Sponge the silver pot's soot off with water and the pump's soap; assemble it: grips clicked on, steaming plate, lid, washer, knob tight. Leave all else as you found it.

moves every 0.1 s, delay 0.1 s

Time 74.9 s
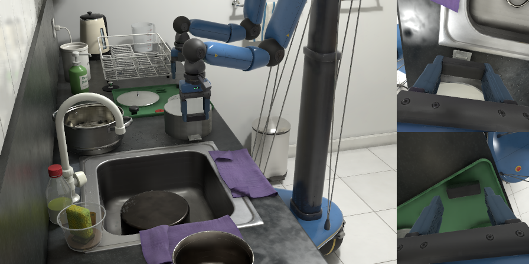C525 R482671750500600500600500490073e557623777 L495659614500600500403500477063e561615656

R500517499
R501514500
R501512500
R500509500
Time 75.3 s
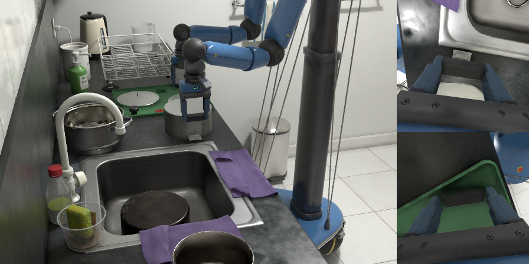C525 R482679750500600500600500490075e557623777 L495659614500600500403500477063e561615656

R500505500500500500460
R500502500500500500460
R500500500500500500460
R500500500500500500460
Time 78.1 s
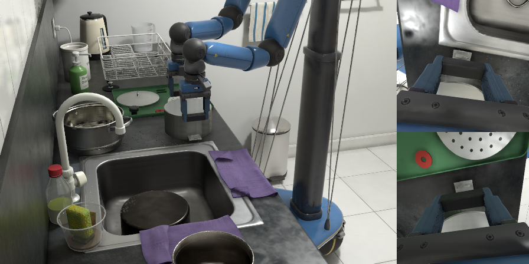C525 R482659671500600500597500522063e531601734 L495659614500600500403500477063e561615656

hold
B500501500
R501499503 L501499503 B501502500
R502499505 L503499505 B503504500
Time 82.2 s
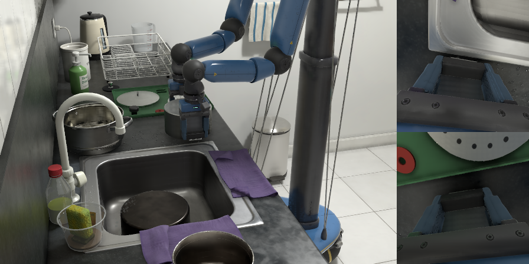C525 R483678669499600500598501522063e533613730 L494677617500600499403500477063e567621650

R500514501 L501516500
R500514501 L501516499
R500515501
L501517499
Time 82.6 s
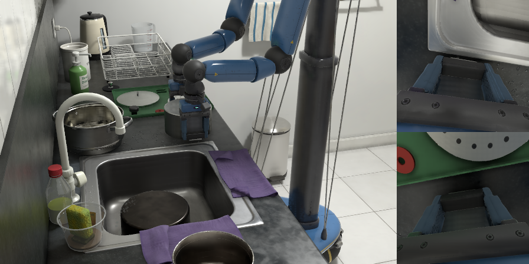C525 R483678669499600499598501522063e533612730 L494678617499600499403499477063e566621650

hold
hold
R500504501500500500505 L501505500501500500505
R499494501499500502500 L500494501501500502500
R496484504497500506500 L497484504502501507500
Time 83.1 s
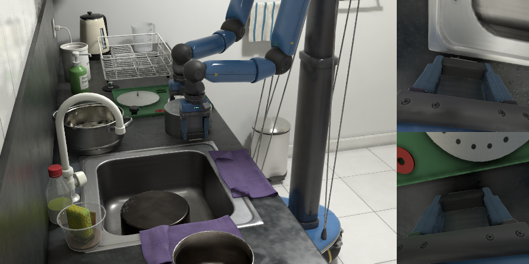C525 R483678669499600499597501522063e533613730 L494678617499600499403499477063e567621650

R495476509493500509500 L495475510503501512500
R493471517487499510500 L493471519507501515500
R488468522481498509500 L488467525512503517500
R481468526477496506500 L480467529517505516500
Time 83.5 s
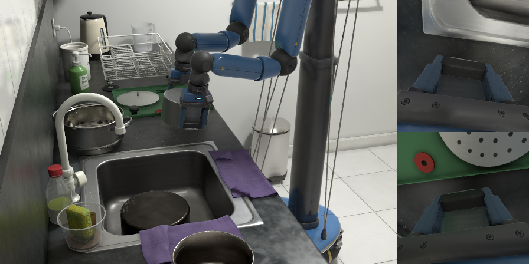C525 R479668674486598485596517522064e540618739 L491668622481598507404483478064e573623652

R474470528475494502500 L473469532522506513500
R470471529473493497500 L469470534526508510500
R470471530471492493500 L468470535529509508500
R474472529471492489500 L472471534532509504500
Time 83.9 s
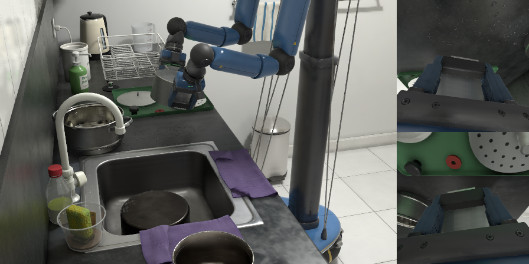C525 R468654687489584447594526522064e545622754 L479654637466584542406473478064e570622650

R480473527472493486500 L479472531533508500500
R487475524473495481500 L486475527534506495500
R492478521474496476500 L491478523534505491500
R495481518475499473500 L494480520535502487500
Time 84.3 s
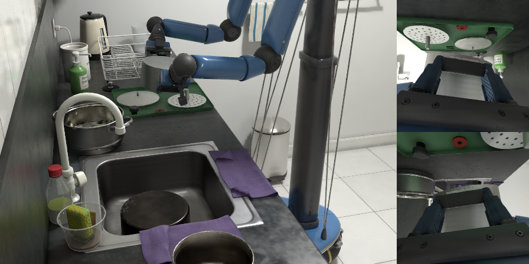C525 R460643698512554417597512522064e534619758 L471643650475554580403488477064e557618643

R496483516477501470500 L496483517534499484500
R497485514482503468500 L497485514531497479500
R498488512488505465500 L498488512527495475500
R499491508495506463500 L499491509522495469500
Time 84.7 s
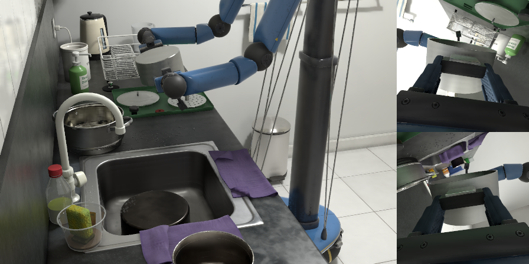C525 R458637705526516405594473521064e522615762 L468637657482516597406527478064e549614639

R499493505501505460500 L500494506518495464500
R500496503504505459500 L500496504515496462500
R500498502505505459500 L500498503514496461500
R499498500506505459500 L500498501513495460500
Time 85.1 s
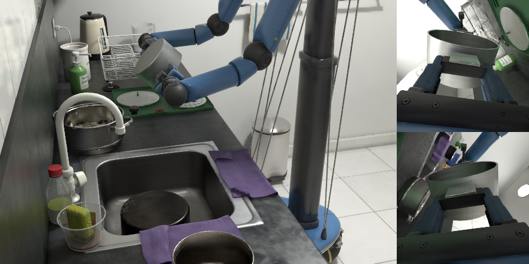C525 R457635708524502403562423514064e521614764 L468635660480502598438577486064e548613639

R499498499508505459500 L500499500512495460500
R501499498509505459500 L500499499511495460500
R501500497509505459500 L501500498510494460500
R501501495510506460500 L502500496509493460500
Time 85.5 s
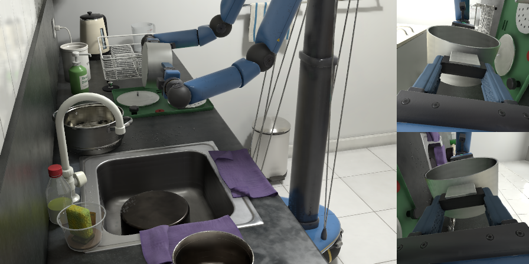C525 R457634708518500402503400500064e524616764 L468635659474500596497600499064e551615640

R501501494511508462500 L501501495508492461500
R502502493513511464500 L501502494505490462500
R502503491516513467500 L502503492501487464500
R504505489519515471500 L504505490496485466500
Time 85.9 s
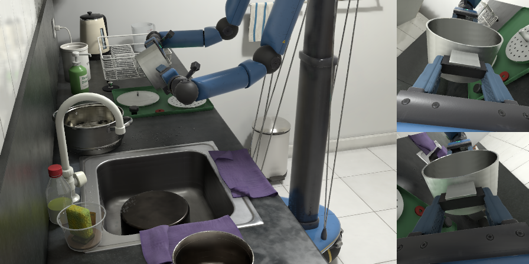C525 R457635705507510401446416487064e531619763 L468636656464510593554584512064e557617642

R505507486522515475500 L505506487492485468500
R507508481523514479500 L507508482488486470500
R510511476524513482500 L509511476486487473500
R513514469524511487500 L513514469485489477500
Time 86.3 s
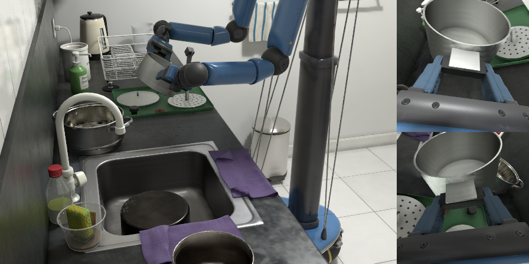C525 R459639698495541409417448481064e540621761 L471639649456542580583552519064e564620645

R516516464524509490500 L516516464484491481500
R518519462522508492500 L517519463485493483500
R518521463518506492500 L518522464487494484500
R517525466514503491500 L517526468490496485500
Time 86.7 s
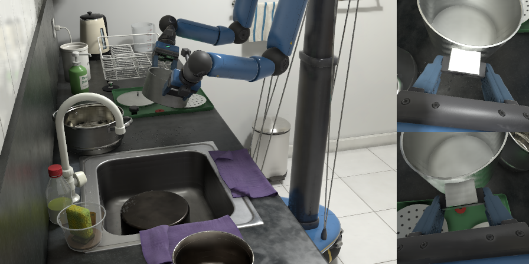C525 R466647683493570429407470479064e543621756 L478647633463570562593530521064e563619643

R515527471511502490500 L515529473494498486500
R512528477508501490500 L511529479497499487500
R509527483506501490500 L509527486498499488500
R506523489505500491500 L506524492499500490500
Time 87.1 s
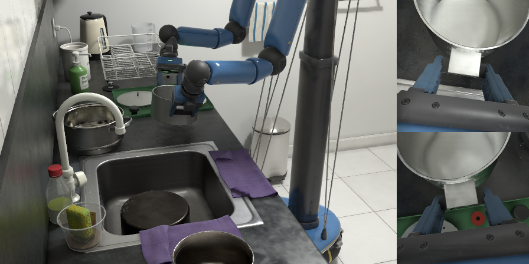C525 R472659672504580441403488478064e538620750 L483659621478580555597512522064e560618639

R504519494503500493500 L503520498501500492500
R503515498502500495500 L502515501501500494500
R502510499501500497500 L501510502500500497500
R501506499 L501507502
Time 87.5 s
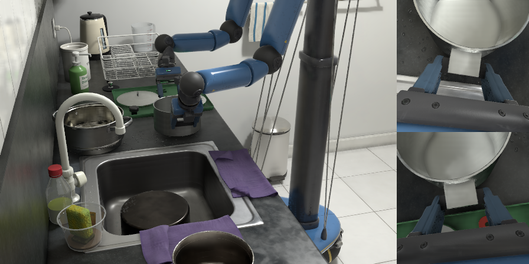C525 R473668670512582444402499478064e534618746 L485667619487582556598501522063e556616636

R501503499 L500504502
R501501499 L500501502500500500500
hold
hold
R500500498500499500516 L500501502500500500516
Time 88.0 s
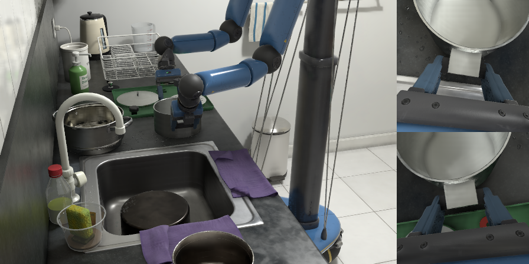C525 R473669671513582444402500478064e533618746 L485669619487582556598500522063e555615635

hold
hold
hold
hold
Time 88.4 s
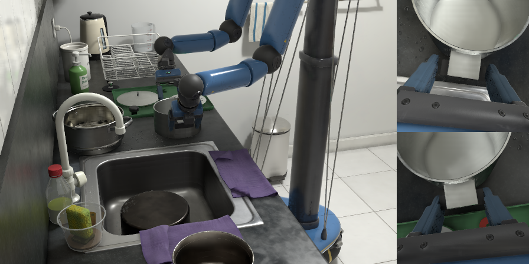C525 R473669670513582444403500478070e533617746 L485669620487582556598500522079e555615636

hold
R500497503 L501497498
R499492506 L502492495
R499485511500499502460 L503485490500501502460
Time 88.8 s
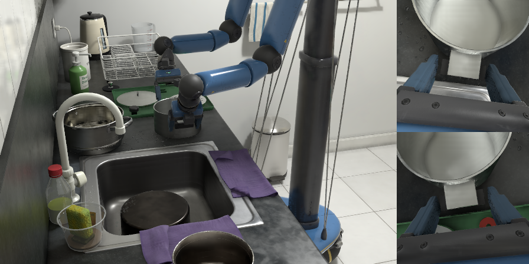C525 R473669670513582444403500477080e533617746 L485669619487582556598500522079e555615635

R499479516501495504460 L504480486499504504460
R501477517503489507460 L505479486498509509460
R504478515505482511500 L505483488497514515500
R506480514506477513462 L505488490496517518460
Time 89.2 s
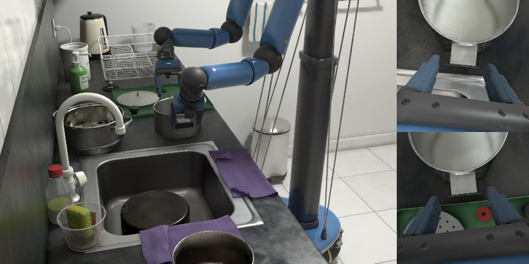C525 R473660677512584447405494469071e534618748 L486661614485582556599508515068e556615633

R507482514506475514500 L505489491495519520460
R507483514506474515500 L505490491494520521460
R508483514507473514500 L505490492493520521500
R509485515507473513500 L505490493492520521500
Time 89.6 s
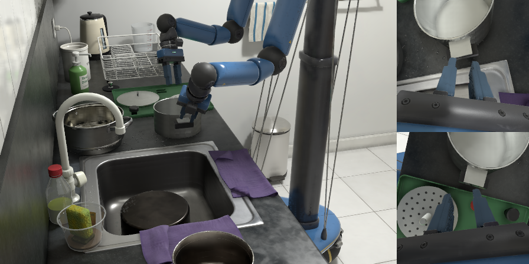C525 R475652683511591459426480436033e535619748 L488656610476580555592537486017e559616633

R509489517507473512500 L505490494492520521500
R510495520508473511500 L506491497491520521500
R511501521508472512500 L507491501490519521500
R511507520508472511500 L507491504490519521500
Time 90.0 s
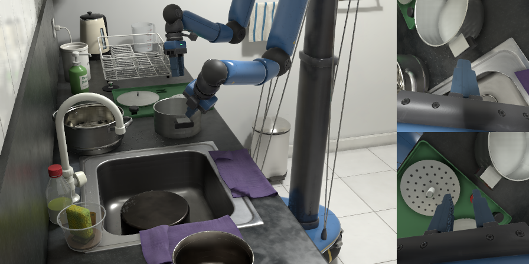C525 R480647690507596474463478410033e538619748 L491652607467577554566560455000e563617634

R510513518508472509500 L507491507489519520500
R509517517509473507500 L508491507488518520500
R508519516510473506500 L508491506488519520500
R507516513509478504500 L507491506487519519500
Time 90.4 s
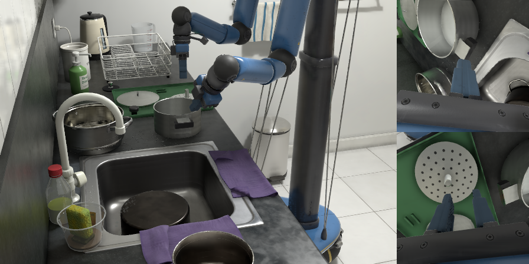C525 R484652699501599488507488401033e544621751 L494647609458574552529565430000e569620639

R504511509506485503500 L507491506486518519500
R502506505503491502500 L508492506486517520500
R501502502 L508492507486518520500
L508491507485518519500
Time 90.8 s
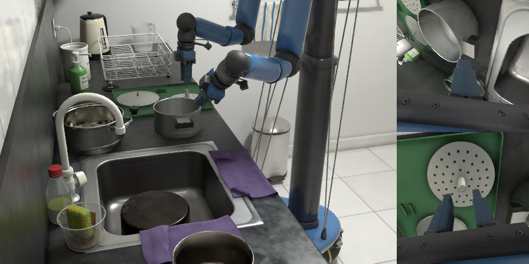C525 R486658703497600497532498405033e547622753 L497644612450571549489551415000e574622644

R500499500500500500500 L507491506484517518500
L507492506484516518500
L507492506484515517500
L506493505486513514500
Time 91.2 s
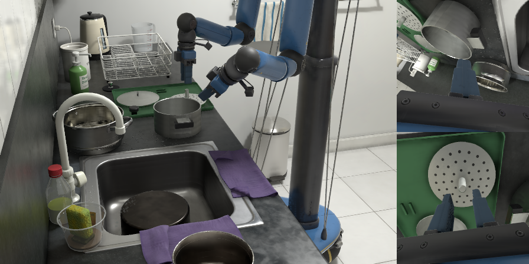C525 R486658703497600498533499406033e547622753 L501640615443567547455522414000e579623650

L505495504491509510500
L503497502495505506500
hold
hold
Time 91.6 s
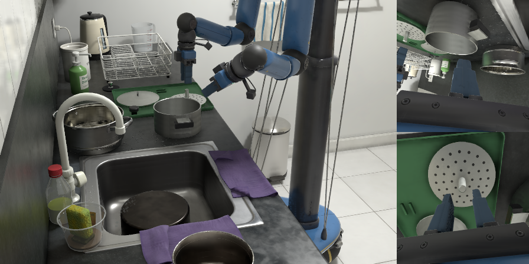C525 R486658703497600497533498406033e547622753 L503638616438564545441500419000e582623653

hold
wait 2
R501500501 L500499501
hold
R500500500
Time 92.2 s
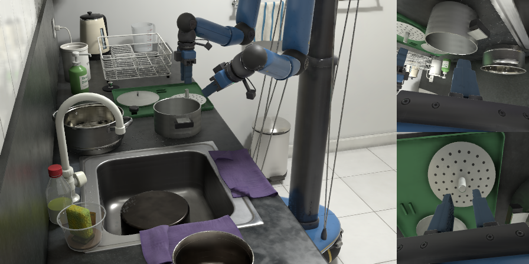C525 R486658703497600497533499406033e547622753 L503638616438564545441500419000e582623653

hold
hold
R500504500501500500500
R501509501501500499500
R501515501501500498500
